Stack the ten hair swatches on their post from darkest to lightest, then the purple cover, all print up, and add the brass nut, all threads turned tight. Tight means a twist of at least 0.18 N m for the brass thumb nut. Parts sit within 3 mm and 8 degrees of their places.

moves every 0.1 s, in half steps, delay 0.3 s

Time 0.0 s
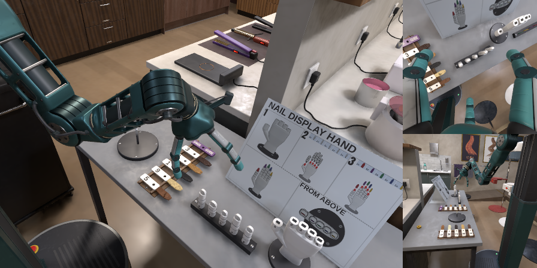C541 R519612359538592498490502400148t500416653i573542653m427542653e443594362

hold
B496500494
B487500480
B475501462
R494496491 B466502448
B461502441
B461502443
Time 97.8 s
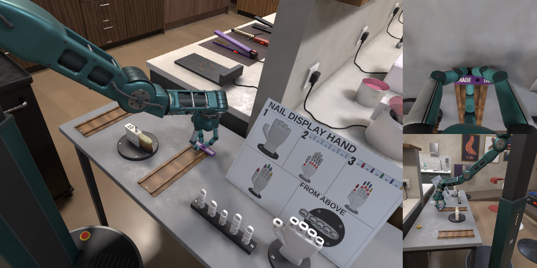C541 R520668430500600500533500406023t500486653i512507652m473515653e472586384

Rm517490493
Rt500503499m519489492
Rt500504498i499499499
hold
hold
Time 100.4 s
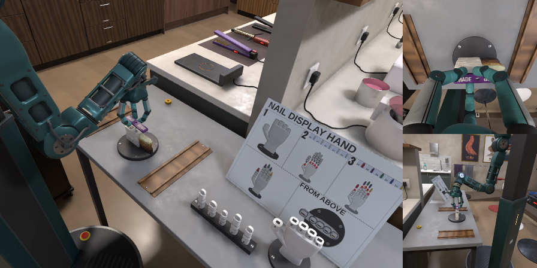C541 R459645430499600499531500405022t500485652i513508653m476514654e427610365

R502520501495504504500
R500524500
R500526500
R502526501
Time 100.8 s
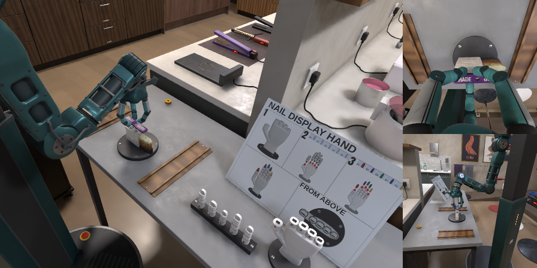C541 R459646431498600499531500405022t500485652i513508653m476514654e427610365

R505520503
R503510503
hold
hold
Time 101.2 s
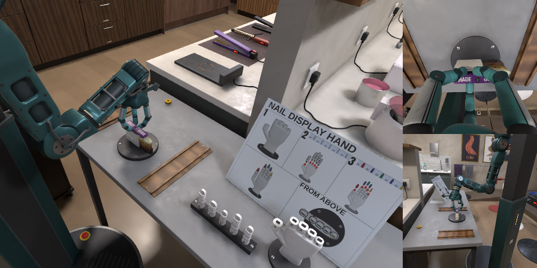C541 R459652431497600497529498404022t500485652i513508653m476514654e427610365

Rt500501501m489506500
R503500503t500502501i498499499m488507499
hold
Rt500501500m493504499
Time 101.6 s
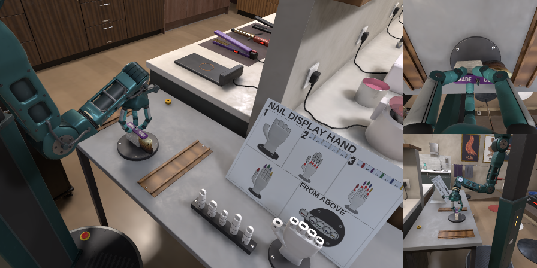C541 R459653431497600497529498404022t500485652i513507653m476514654e427610365

Rt500500499i501500500m500500499
Rt500499499m503498500
hold
Rt500499500
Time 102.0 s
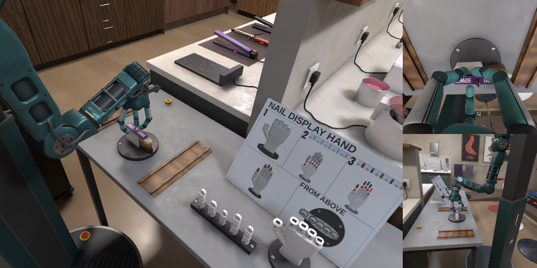C541 R460653431497600497529498404028t500487653i511507652m465520653e427610365

hold
hold
R500486500
R501470502501500498500
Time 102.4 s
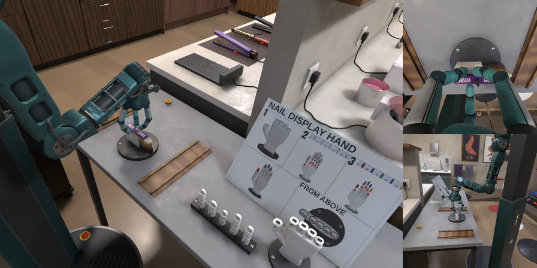C541 R460653431497600497529498404027t500486652i512507652m467519653e427610365

R501460502510500493500
R499458498520500490500
R498458494527500486500
R498458494530500483500
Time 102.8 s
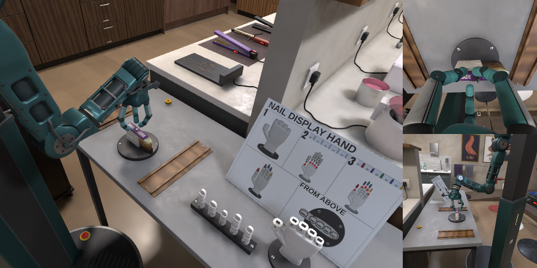C541 R460649432499600499529499404027t500486652i512507652m468519653e427610366

R498460494532500482500
R497462497532500482500
R498462499532500482500
R499462498532500482500
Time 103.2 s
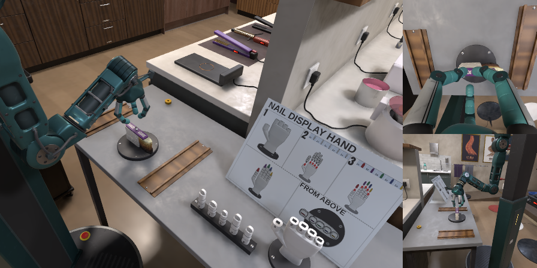C541 R460639431510597520530516406027t500486652i512507652m468519653e421610358

R499462496532500482500
R497466497528500483500
R498480499518500491500
R500494500
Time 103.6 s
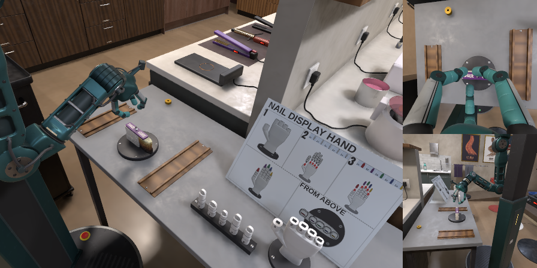C541 R460630431523587543534534412027t500486652i512507652m468519653e412610347

hold
hold
hold
hold
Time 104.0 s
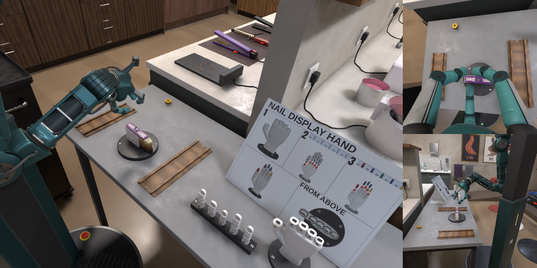C541 R460626431528581552536542417027t500486652i512507652m468519653e406608342

R499500498 B500500502
B500500509
B500500520
B500500531
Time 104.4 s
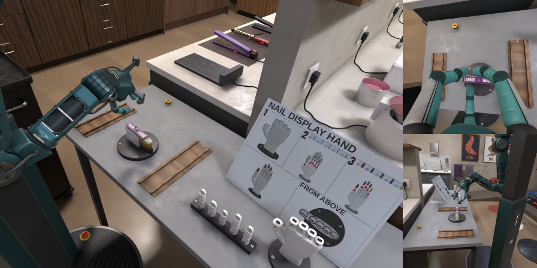C541 R460626431527581552536542417027t500486652i512507652m468519653e406608342

R499500502 B500500541
B500500550
B500500557
B500500564
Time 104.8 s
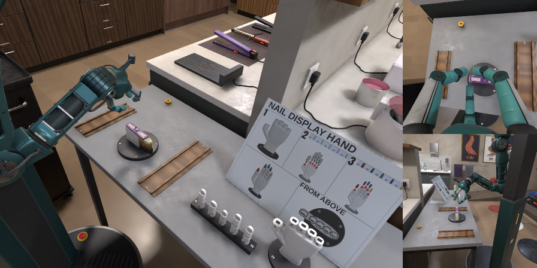C541 R454626435524581554542542419027t500486652i512507652m468519653e407608343

B500500569
B500500574
B500500577
B500500579
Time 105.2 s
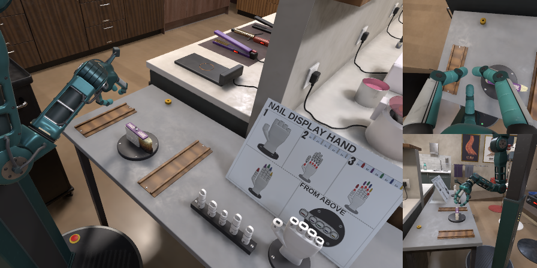C541 R439626444514581557556542428027t500486652i512507652m468519653e409608344

B500500579
B500500578
B500500576
B500500571
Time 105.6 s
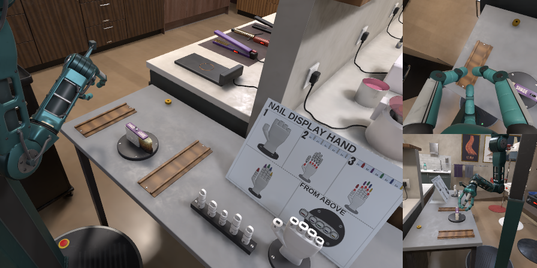C541 R418626451500581559571542443027t500486652i512507652m468519653e413608347

B500500566
B500500560
B500500552
B500500543
